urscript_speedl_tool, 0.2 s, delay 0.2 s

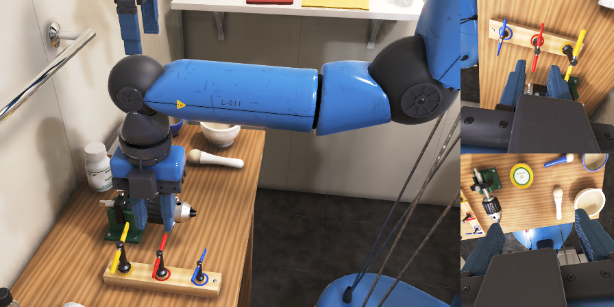R -160 304 793, 0 100 0, 15 0 99, 94. L -114 478 502, -1 100 0, -100 -1 9, 30. Camera 627, 0 58 81, 100 0 0

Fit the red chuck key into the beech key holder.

speedl(in_tool([0.000, 0.000, 0.000, 0.00, 0.00, 0.00]), a=5) # right
rq_move(0) # right
speedl(in_tool([0.000, 0.000, -0.002, 0.00, 0.00, 0.00]), a=5) # left
rq_move(173) # left
